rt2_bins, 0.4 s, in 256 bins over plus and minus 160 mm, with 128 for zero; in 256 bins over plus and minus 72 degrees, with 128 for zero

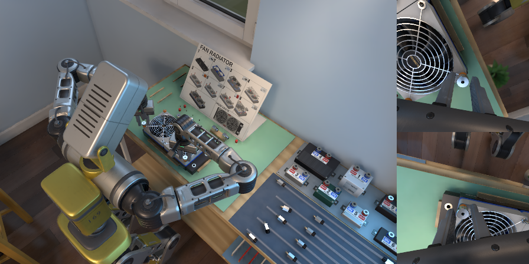R 349 -73 883, 0 0 -100, -40 92 0, 27. L 360 192 882, 0 0 -100, -74 68 0, 27. Base. Camera -138 -571 1938, 46 41 -79, 66 -75 0

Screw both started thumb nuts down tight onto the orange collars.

0 128 128 128 128 128 219 194 128 128 128 128 128 219 193 128 128 128
